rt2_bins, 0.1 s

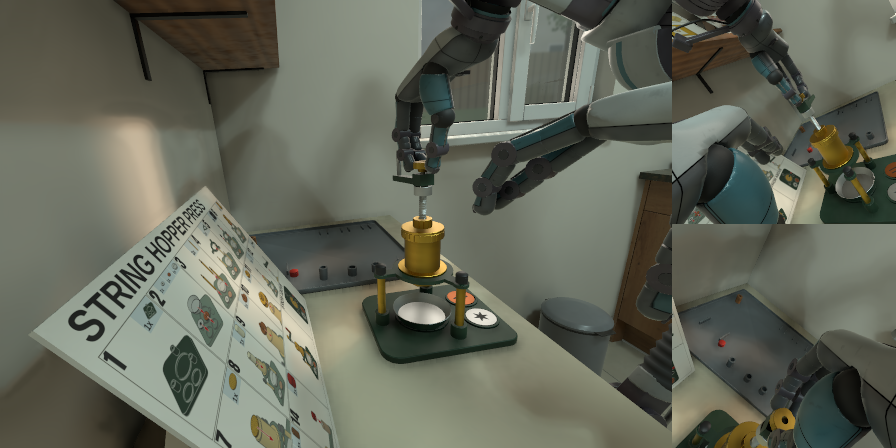R 595 -27 290, 1 0 -100, 30 -95 0, 19, tips 21 38 153, 34 77 155, 9 77 154. L 536 192 235, 26 -36 -90, -51 73 -45, 119, tips 21 14 152, 30 -130 154, 6 -130 154. Base. Camera 742 435 344, -1 -95 -30, -100 4 -7

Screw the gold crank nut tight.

0 127 129 128 128 128 143 212 128 128 128 128 128 128 128 128 128 128 128 128 128 128 128 0 128 128 128 128 128 128 128 128 128 128 128 128
